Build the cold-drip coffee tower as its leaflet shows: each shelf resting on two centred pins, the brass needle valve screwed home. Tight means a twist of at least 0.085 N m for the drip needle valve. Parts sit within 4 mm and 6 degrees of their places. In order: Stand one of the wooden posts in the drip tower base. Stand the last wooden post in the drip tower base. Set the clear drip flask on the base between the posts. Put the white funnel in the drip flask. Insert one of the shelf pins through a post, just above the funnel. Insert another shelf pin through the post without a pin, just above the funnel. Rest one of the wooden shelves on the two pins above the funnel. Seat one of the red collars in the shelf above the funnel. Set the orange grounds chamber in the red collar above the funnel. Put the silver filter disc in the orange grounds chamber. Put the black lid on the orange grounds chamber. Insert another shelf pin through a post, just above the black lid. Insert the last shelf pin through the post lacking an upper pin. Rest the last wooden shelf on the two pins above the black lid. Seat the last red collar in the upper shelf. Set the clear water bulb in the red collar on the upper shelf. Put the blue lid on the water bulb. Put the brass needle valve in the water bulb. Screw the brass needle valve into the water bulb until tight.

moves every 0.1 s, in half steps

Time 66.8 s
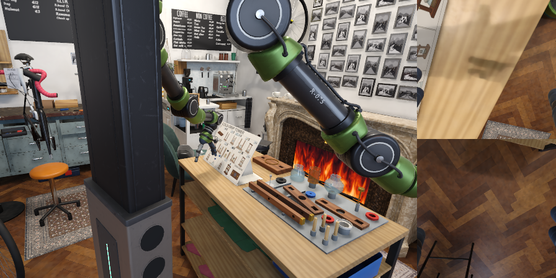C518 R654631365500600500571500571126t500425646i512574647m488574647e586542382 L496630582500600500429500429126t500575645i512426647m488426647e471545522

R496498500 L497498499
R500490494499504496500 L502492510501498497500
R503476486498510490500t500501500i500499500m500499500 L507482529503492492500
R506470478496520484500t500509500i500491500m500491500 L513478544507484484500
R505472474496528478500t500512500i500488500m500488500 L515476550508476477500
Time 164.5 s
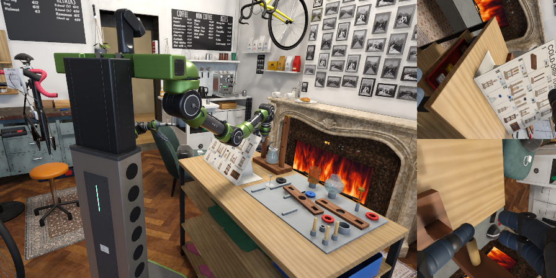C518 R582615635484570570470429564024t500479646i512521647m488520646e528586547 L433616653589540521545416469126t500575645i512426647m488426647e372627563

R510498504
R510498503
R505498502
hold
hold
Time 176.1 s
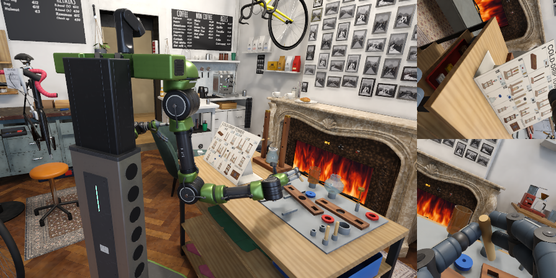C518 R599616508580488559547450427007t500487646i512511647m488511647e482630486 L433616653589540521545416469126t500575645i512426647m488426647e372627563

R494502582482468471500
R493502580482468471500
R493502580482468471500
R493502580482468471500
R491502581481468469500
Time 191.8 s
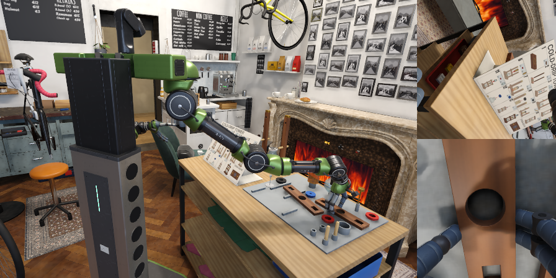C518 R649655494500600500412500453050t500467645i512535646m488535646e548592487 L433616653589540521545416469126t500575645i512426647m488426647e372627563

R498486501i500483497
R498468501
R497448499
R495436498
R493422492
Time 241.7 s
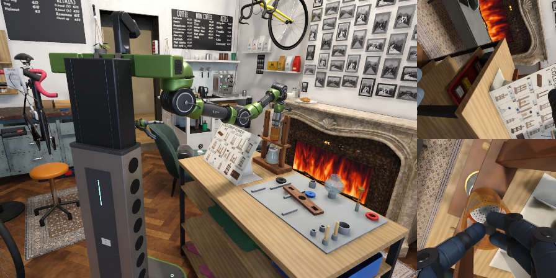C518 R608591622494600494448492415001t500491645i512509647m488510647e537564561 L410616666587540530548416473126t500575645i512426647m488426647e359627570

R497502499
hold
hold
hold
R497496497t500502499i500498499m500498499
R497494497t500499500i500499500m500499500
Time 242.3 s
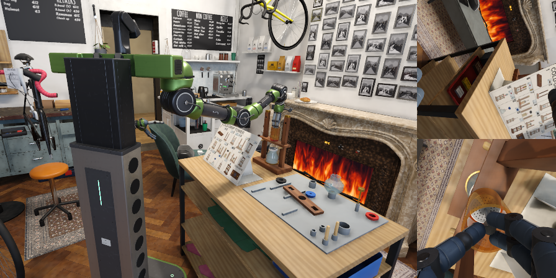C518 R608591622494600494448492415002t500490645i512509647m488510647e537565561 L410616666587540530548416473126t500575645i512426647m488426647e359627570

Rt500498500i500502500m500502500
R497492499t500497500i500503500m500503500
R497490499t500497500i500505500m500504500
R497488499t500495500i500506500m500505500
R497490497i500504500m500503500
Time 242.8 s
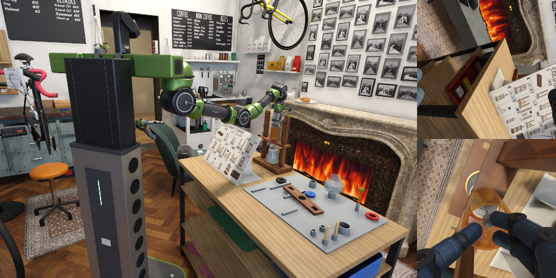C518 R608590622494600494448492415010t500486646i512513647m488514647e537564561 L410616666587540530548416473126t500575645i512426647m488426647e359627570

hold
Rt500499500
hold
hold
R497478499
R495458498t500496500i500504500m500504500
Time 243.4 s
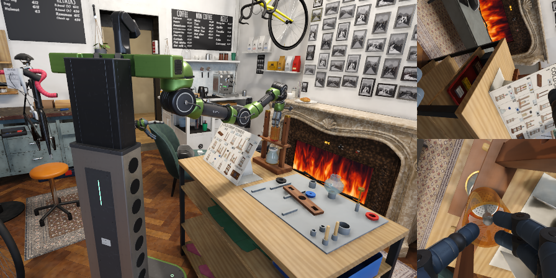C518 R608588622494600494448492415014t500484646i512515647m488515647e537563561 L410616666587540530548416473126t500575645i512426647m488426647e359627570

R489440487t500488500i500513500m500512500
R478438472t500480500i500520500m500520500
R463450444t500475500i500526500m500526500
R448474417t500481500
R443508400
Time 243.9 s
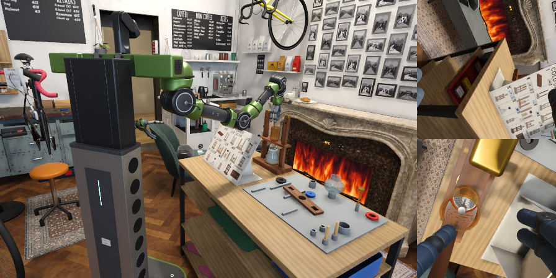C518 R601578612495600495448493415067t500457646i512542647m488542647e537568559 L410616666587540530548416473126t500575645i512426647m488426647e359627570

R448536391
R462560393500502500500
R475576398499506498500
R486588405501508497500
R495594412501510497500
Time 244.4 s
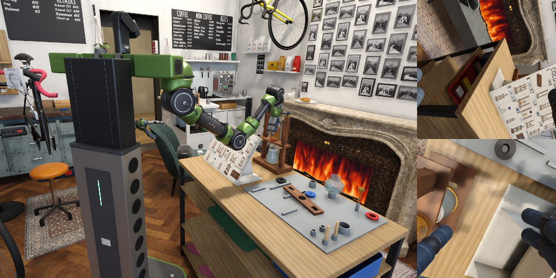C518 R595593590496600496445495417072t500455646i512544647m488544647e532591546 L410616666587540530548416473126t500575645i512426647m488426647e359627570

R505598416503510497500
R513600419503512497500
R518602422503514497500
R522604427501514497500
R527604431501514497500
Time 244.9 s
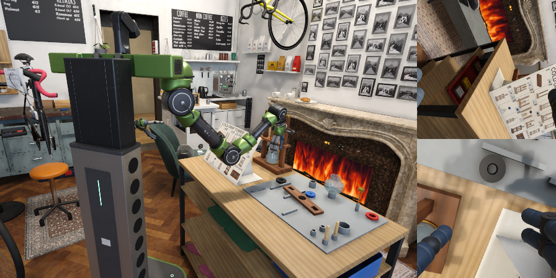C518 R599616574498600498437498422072t500455646i512544647m488544647e524606533 L410616666587540530548416473126t500575645i512426647m488426647e359627570

R530606434503516497500
R528606441503516497500
R525606449501514497500
R518592465501510497500
R509574479501506497500
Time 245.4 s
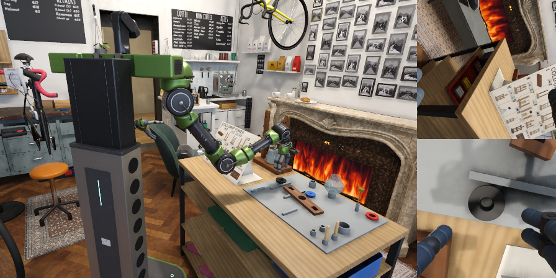C518 R605638563499600500429499429072t500455646i512544647m488544647e518613525 L410616666587540530548416473126t500575645i512426647m488426647e359627570

R503544490
R499520496499502498500
hold
hold
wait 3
R500496500
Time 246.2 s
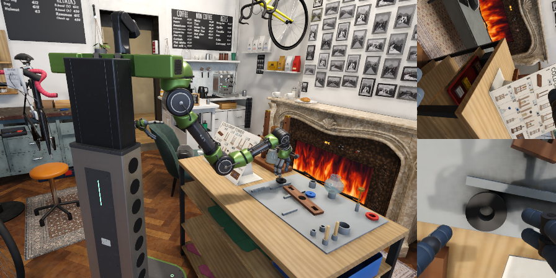C518 R606642562500600500429500430072t500455646i512544647m488544647e516614524 L410616666587540530548416473126t500575645i512426647m488426647e359627570

hold
hold
hold
R498516501
R498536501
R496548500
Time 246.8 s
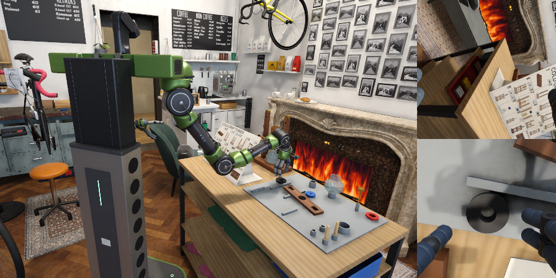C518 R606645563500600500429500430072t500455646i512544647m488544647e515615524 L410616666587540530548416473126t500575645i512426647m488426647e359627570

R497548499t500504500i500496500m500496500
R497542499i500495500m500495500
R497538499t500504500i500495500
R497524499t500505500i500495500m500495500
R497512499t500505500i500495500m500495500
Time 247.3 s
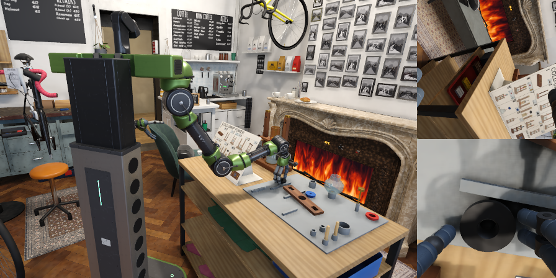C518 R606654563500600500429500430063t500459646i512539647m488540647e513616523 L410616666587540530548416473126t500575645i512426647m488426647e359627570

Rt500505500i500495500m500495500
R497498499502500499500t500505500i500495500m500495500
Rt500505500i500495500m500495500
Rt500501500i500499500m500495500
R499498498t500502500i500499500m500499500
Rt500506498i500496499m500497499
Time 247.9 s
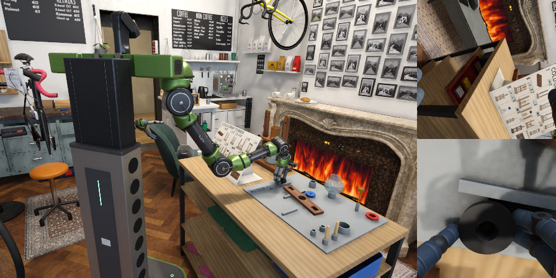C518 R606655563500600500429500430053t500464646i512535647m488534647e513616523 L410616666587540530548416473126t500575645i512426647m488426647e359627570

Rt500511498i500493499m500494499
Rt500511498i500492499m500492499
Ri500491499
Rt500510498m500491498
R497486499
R497468499
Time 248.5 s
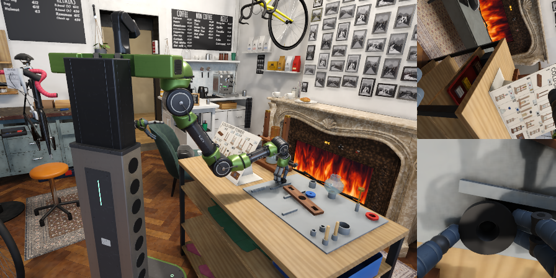C518 R606654563500600500429500430051t500466645i512534647m488533647e513616523 L410616666587540530548416473126t500575645i512426647m488426647e359627570

R498444501
R496426501
R496408510
R491392521
R484382536498498501500
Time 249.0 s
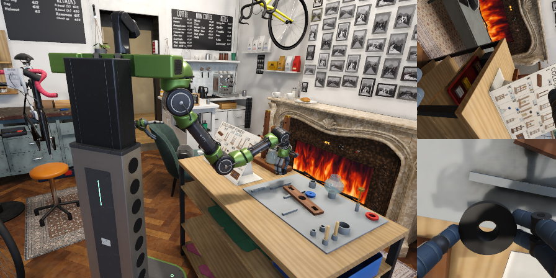C518 R606641564500600500429501430051t500466645i512534647m488533646e517614525 L410616666587540530548416473126t500575645i512426647m488426647e359627570

R477380546498494501500
R472382554497490503500
R467384558497486503500
R465384563495484504500
R464386566497482503500
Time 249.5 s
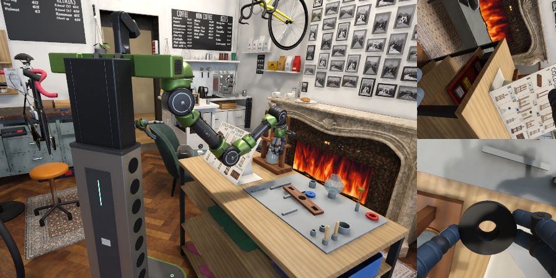C518 R600613576499600498434498425051t500466645i512534647m488533646e524605534 L410616666587540530548416473126t500575645i512426647m488426647e359627570

R465388570497480503500
R470390572499480503500
R479394577499482503500
R490400584501482502500
R505410593502482499500
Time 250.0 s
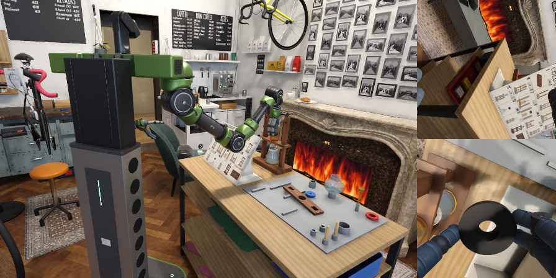C518 R595590593498600496446496416051t500466645i512534647m488533646e531591546 L410616666587540530548416473126t500575645i512426647m488426647e359627570

R521424601504480499500
R536444606506482498500
R549468607506482498500
R553494595505486496500
R545518575505490496500
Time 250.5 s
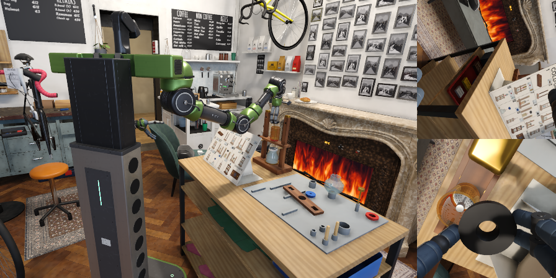C518 R603580615498600498457498410051t500466645i512534647m488533646e537570558 L410616666587540530548416473126t500575645i512426647m488426647e359627570

R529532547
R515534522
R505526507
hold
hold
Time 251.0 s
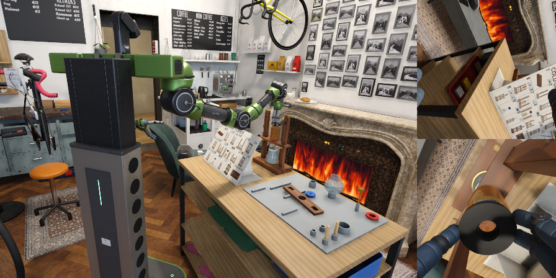C518 R607586622500600499459499409051t500466645i512534647m488533646e537567559 L410616666587540530548416473126t500575645i512426647m488426647e359627570

hold
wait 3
R497498497
hold
hold
R497502497499500498500
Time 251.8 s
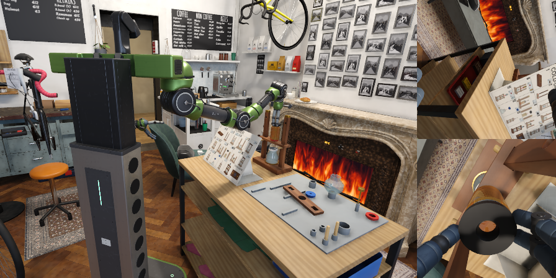C518 R607586622500600500459500409051t500466645i512534647m488533646e537568559 L410616666587540530548416473126t500575645i512426647m488426647e359627570

R497508497497500497500
R497512497
R497514497
R497514497
R497512499
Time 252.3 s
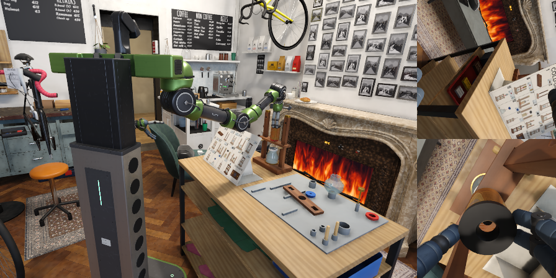C518 R607589621501600498459499409051t500466645i512534647m488533646e536570559 L410616666587540530548416473126t500575645i512426647m488426647e359627570

hold
R497502499
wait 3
Rt500507499i500493499m500494499
Rt500502500i500498500m500498500
Rt500499500i500501500m500501500
Rt500498500i500502500m500502500
Rt500497500i500503500m500503500
R497496497t500496500i500504500m500504500
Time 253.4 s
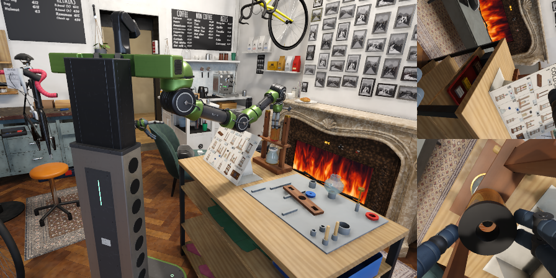C518 R607590622501600498459499409056t500463645i512537647m488536646e536570559 L410616666587540530548416473126t500575645i512426647m488426647e359627570

R497478497t500491500i500508500m500508500
R496456495t500493500
R486436482
R473432464t500505500i500495500m500495500
R459448428502500499500t500512500i500488500m500488500
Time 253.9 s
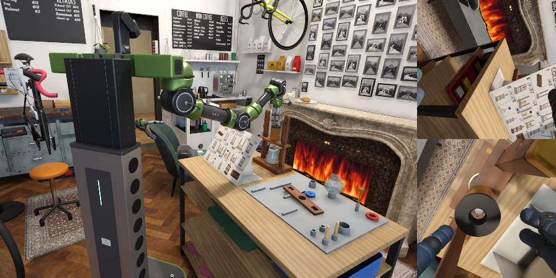C518 R604580618502600499459499409065t500458645i512541647m488540647e537569559 L410616666587540530548416473126t500575645i512426647m488426647e359627570

R451470399501502497500t500512500m500488500
R453494377504504494500t500512500i500488500m500488500
R460508367505506491500t500512500i500488500m500488500
R471516363505508491500t500503499i500497499m500498499
R480520362505510491500t500502500i500497500m500498500
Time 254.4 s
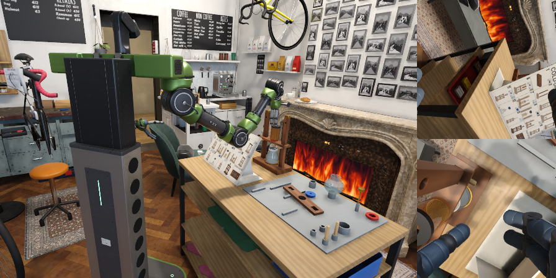C518 R597580592508600503456506410036t500473645i512526647m488526646e534587547 L410616666587540530548416473126t500575645i512426647m488426647e359627570

R488522361505512491500t500502500i500498500m500499500
R494524360505512491500t500507499i500495499m500495499
R501524362503514492500t500501500i500499500m500499500
R506524362502514493500t500503499i500497499m500497499
R511524364502514495500t500500501i500499501m500499501
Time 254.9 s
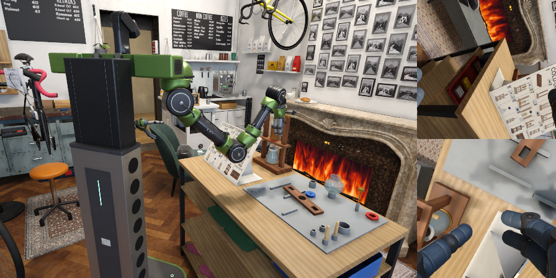C518 R597585562514599505448512415029t500477645i512523646m488523646e531600530 L410616666587540530548416473126t500575645i512426647m488426647e359627570

R513524366500514496500t500502500i500498500m500499500
R518526366501514497500t500506498i500496499m500497499
R520526367499516498500t500499500i500499500m500499500
R525526367498516501500t500498501
R527528369497518503500m500501501
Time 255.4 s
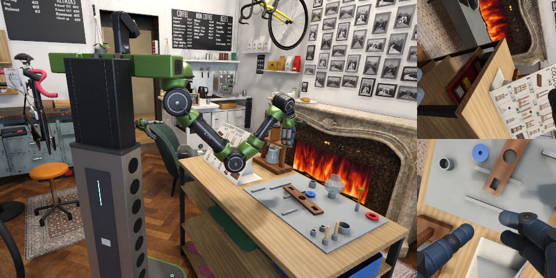C518 R602591533516599504439513422027t500478645i512521646m488522646e529606514 L410616666587540530548416473126t500575645i512426647m488426647e359627570

R530528370497518503500
R531530372498518505500
R531530372496518506500
R533532371497518508500
R535532372496520510500
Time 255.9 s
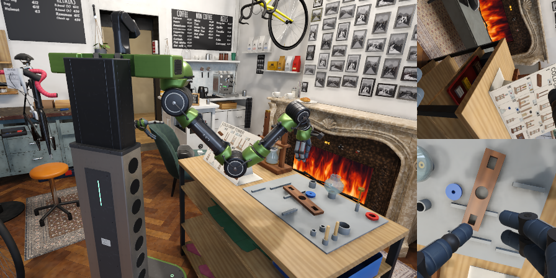C518 R610599505511599500428508431028t500477646i512522647m488522646e529605501 L410616666587540530548416473126t500575645i512426647m488426647e359627570

R536536374496520510500
R536538374496520512500
R536540374497520514500
R535542376496522517500
R535546376496522517500
